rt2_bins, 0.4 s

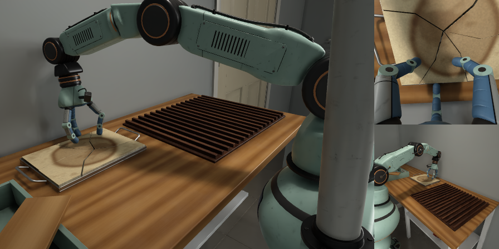R 609 175 936, -21 2 -98, 55 83 -11, 73, tips 0 -44 147, 38 22 146, -40 23 147. Base. Camera -92 547 1261, 58 -73 -38, -79 -62 -1

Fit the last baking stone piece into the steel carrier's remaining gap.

0 130 128 144 128 128 128 128 128 128 128 128 128 128 128 128 128 128 128 128
